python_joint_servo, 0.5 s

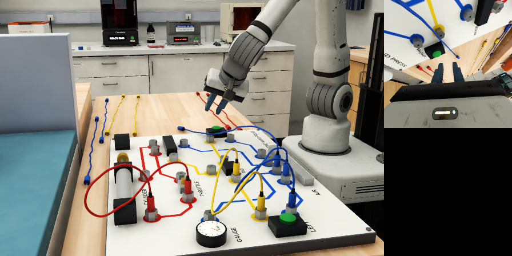R joints -26 5 127 -44 61 -25, 441 35 112, 21 -58 -79, 94 -10 33, 22. Torso joints 393. Base. Camera 701 1074 402, -18 -93 -31, -98 19 0
arm.servo_j([-0.457, 0.084, 2.223, -0.773, 1.065, -0.437])
arm.gripper.move(0.022)
torso.move(0.393)
base.move(0.000, 0.000, 0.000)

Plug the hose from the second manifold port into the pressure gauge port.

arm.servo_j([-0.281, 0.222, 2.254, -1.108, 0.990, -0.752])
